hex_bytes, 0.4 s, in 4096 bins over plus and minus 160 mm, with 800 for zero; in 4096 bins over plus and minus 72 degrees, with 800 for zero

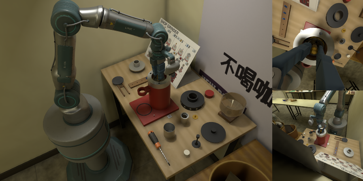R 52 743 787, 2 100 -2, 53 -3 -85, 21. Base. Camera 980, -7 73 68, 100 10 0

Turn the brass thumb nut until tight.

8007FF8007FA8047FD9B3800800800
